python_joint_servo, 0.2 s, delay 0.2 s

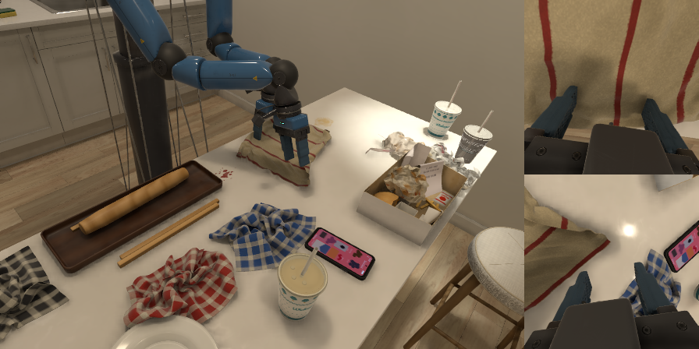R joints -25 28 74 -9 -82 -49, 639 0 1022, 37 0 -93, 89 -28 36, 61. L joints -11 -4 105 0 -100 10, 404 156 934, 1 0 -100, -2 -100 0, 90. Torso joints 837. Base. Camera 1043 -650 1560, -49 61 -63, 73 67 9
right.servo_j([-0.428, 0.495, 1.284, -0.160, -1.432, -0.861])
right.gripper.move(0.061)
left.servo_j([-0.185, -0.078, 1.829, -0.003, -1.744, 0.168])
left.gripper.move(0.090)
torso.move(0.837)
base.move(0.000, 0.000, 0.000)

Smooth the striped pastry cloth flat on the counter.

right.servo_j([-0.414, 0.432, 1.401, -0.126, -1.546, -0.711])
right.gripper.move(0.090)
left.servo_j([-0.109, -0.063, 1.938, 0.002, -1.835, -0.056])
left.gripper.move(0.060)
